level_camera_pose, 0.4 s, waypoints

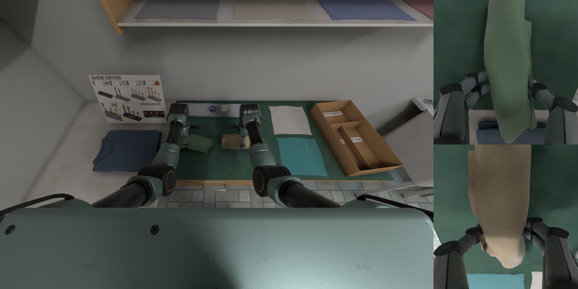R 140 718 440, 0 100 0, 0 0 100, 57, tips 0 -43 145, 12 30 147, -12 32 147. L -164 719 444, 0 100 0, -5 0 -100, 60, tips 0 44 145, 12 -35 147, -12 -31 147. Base. Head 0 60. Camera 801, 0 87 49, 100 0 0
R535680360500600500500500600057t500500500i500500500m500500500 L459680361500600500495500400060t500500500i500500500m500500500 B500500500 E500500

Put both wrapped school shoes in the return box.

R535669360500600500500500600042t500522496i500482495m500482496 L459669361500600500495500400045t500477496i500520496m500515496 E499500
